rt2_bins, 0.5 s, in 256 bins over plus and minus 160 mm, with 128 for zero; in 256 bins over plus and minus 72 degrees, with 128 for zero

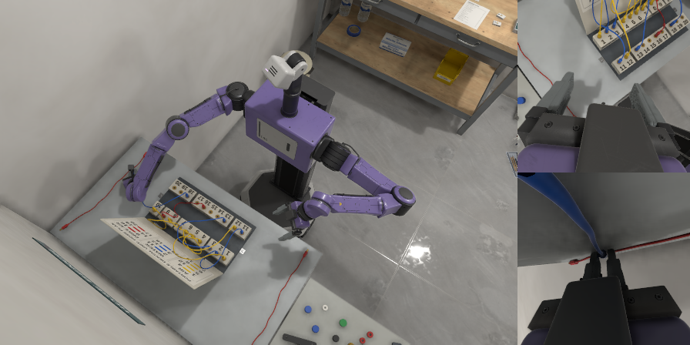R 544 -528 868, -39 -71 -59, 87 -49 0, 14. L 418 223 1128, 47 -43 -77, -68 -73 -1, 94. Base. Camera 829 405 2477, -36 -25 -90, -59 81 1

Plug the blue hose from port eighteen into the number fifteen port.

0 127 135 151 130 123 127 254 128 128 128 128 128 128 0 128 128 128
